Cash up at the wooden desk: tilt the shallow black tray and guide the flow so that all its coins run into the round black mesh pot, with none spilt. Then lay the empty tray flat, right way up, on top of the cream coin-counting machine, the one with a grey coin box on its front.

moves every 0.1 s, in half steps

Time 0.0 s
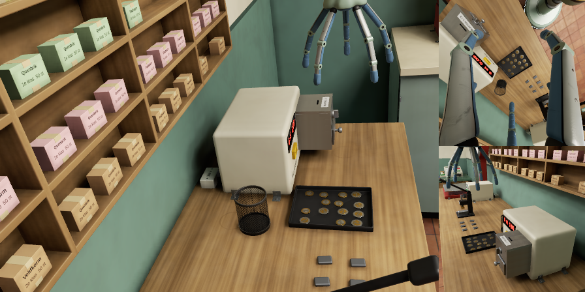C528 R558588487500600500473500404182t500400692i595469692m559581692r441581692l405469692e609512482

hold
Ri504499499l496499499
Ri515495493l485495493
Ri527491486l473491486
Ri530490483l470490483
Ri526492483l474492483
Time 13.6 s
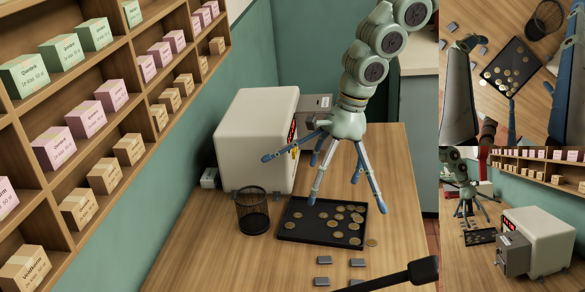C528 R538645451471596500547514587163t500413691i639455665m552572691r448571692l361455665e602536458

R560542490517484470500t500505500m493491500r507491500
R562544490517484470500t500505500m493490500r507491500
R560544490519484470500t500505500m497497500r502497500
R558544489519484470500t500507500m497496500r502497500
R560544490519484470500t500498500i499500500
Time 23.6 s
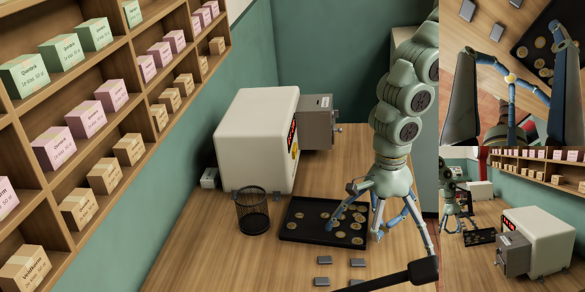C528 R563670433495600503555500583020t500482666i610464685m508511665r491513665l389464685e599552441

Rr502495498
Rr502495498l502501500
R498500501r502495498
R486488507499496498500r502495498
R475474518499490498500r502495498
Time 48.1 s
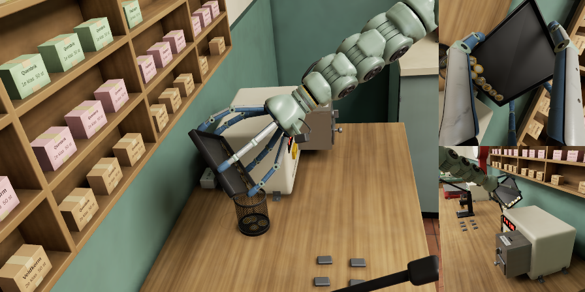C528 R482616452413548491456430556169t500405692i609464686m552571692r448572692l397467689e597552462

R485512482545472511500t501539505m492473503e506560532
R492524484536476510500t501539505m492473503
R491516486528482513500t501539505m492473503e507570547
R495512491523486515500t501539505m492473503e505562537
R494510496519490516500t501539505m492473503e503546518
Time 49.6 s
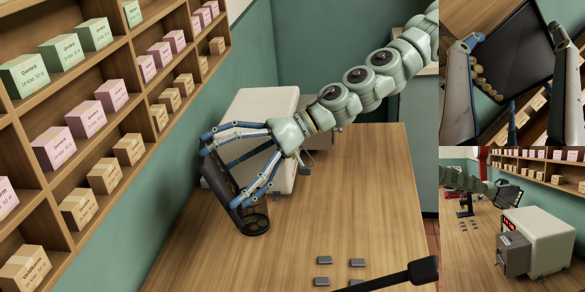C528 R479622447407536489463409517169t500405692i609464686m551571692r448572692l397467689e598574472

R496502506501522504500t501539504m492472502r514479503e499502458
R493502509501532508500t501539504m492472502r514480503e491506437
R491500510502538510500t501539505m492472503e483506421
R491496510502542510500t501539505m492472503e479510414
R493496509502544510500t501539505m492472503
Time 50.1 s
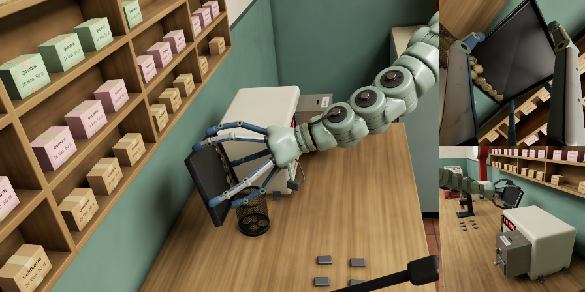C528 R476622451406529518477406526169t500405691i610464686m551571691r448572692l397467689e595575456

R496500508503540507500t501539505m493472503
R499504509502532506500t501539505m493472503r513480504
R502502506503518503500t501539505m493472503
Rt501539505m493472503
Rt501539505m493472503
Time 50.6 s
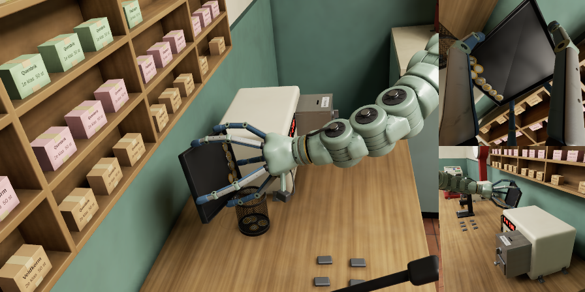C528 R477623454410526536484405529169t500405692i610464686m551571691r448572692l397467689e591583446

R501498502501500502500t501539505m493472503r513480504
Rt501539505m493472503r513480504
Rt501539505m493472503r513480503
R499500498t501539505m493472503r513480503
Rt501539505m493472503r513480503e496482484
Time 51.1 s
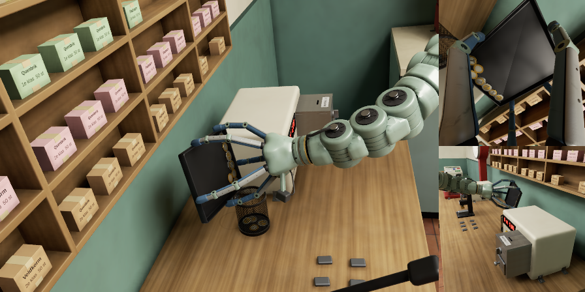C528 R476622454410525536485405528169t500405691i610464686m551571691r448572692l397467689e591583447

Rt501539505m493472503r513480503e493472477
Rt501539505m493472503r512481504e496472478
Rt501539505m493471503r512481504e498476477
R499498498t501539505m493471503r512481504
Rt501539505m493471503r512480503e497484482
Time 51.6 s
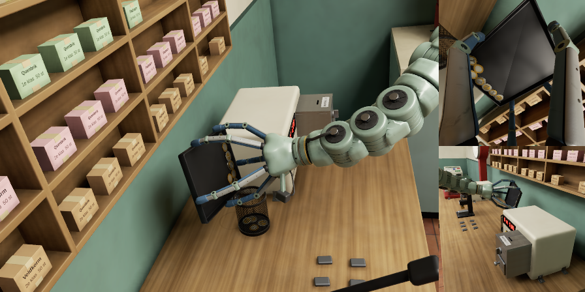C528 R476623454410525536485405528169t500405692i610464686m551571691r448572692l397467689e590577442

R501498502t501539505m493471503r512481503e496482478
Rt501539505m493471503r512481503e496482478
R503498501t501539505m493471503r512481503
R502502499t501539505m493471503r512481503
Rt501539505m493471503r512481503
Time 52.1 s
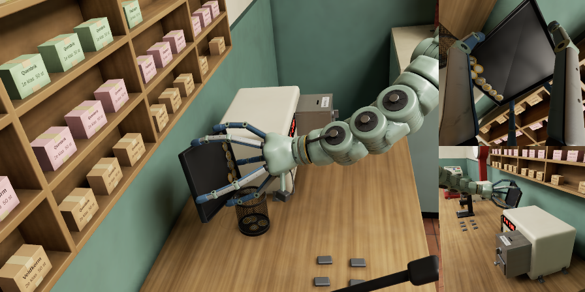C528 R476622454410525536485405528169t500405692i610464686m551571691r448572692l397467689e590574438

R501500497t501539505m493471503r512481503
Rt501539505m493471503r512481503
Rt501539505m493471503r512481503
R500498500t501539505m493471503r512481503
R500500500t501539505m493471503r511481503
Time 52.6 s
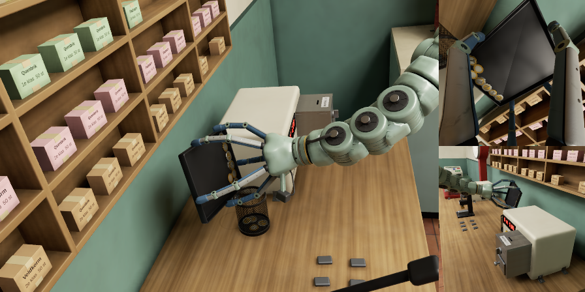C528 R476623454410525536485405528169t500405692i610464686m551571691r448572692l397467689e590575438

R504502499501500502500t501539505m493471503r511481503
R522504490t501539505m493471503r511481504
R554502478t501539505m493471503r511481504
R546496485t502539505m493471503r511481503
R486496507t502539505m493471503r511481503
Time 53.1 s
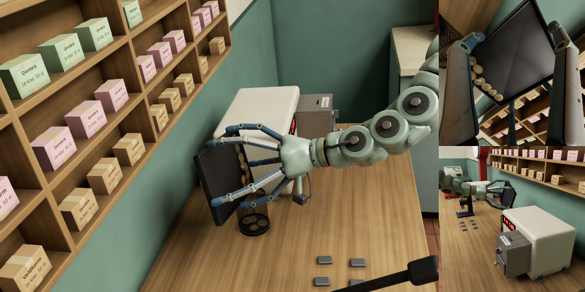C528 R484622451409524535486405528169t500405692i610464686m551571691r448572692l397467689e595572435

R447502524500502500500t502539505m493471503r511481503e466524519
R464502518t502539505m493471503r511481503
Rt502539505m493470503r511481503
R501498502t502539505m493470503r511481503
Rt502539505m493470503r511481503
